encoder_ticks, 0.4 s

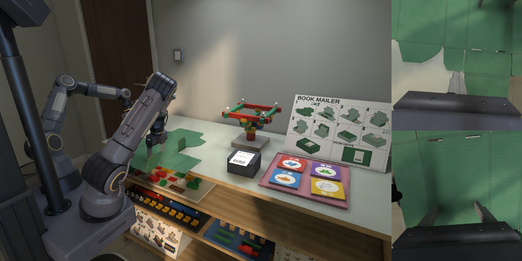R joints -6 45 20 97 -32 49 -46, 467 -25 16, 0 17 -99, 100 1 0, 86. L joints 22 45 27 72 -19 68 -84, 572 217 60, 0 -36 -93, -100 0 0, 0. Torso joints 425. Base. Camera -320 -838 579, 76 54 -37, 56 -82 -4
1980,2557,2280,3148,1681,2608,1522,86,2296,2563,2358,2862,1830,2818,1089,0,425,0,0,2048

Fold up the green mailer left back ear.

1982,2565,2278,3150,1679,2596,1523,86,2306,2578,2356,2837,1832,2827,1071,0,424,0,0,2048
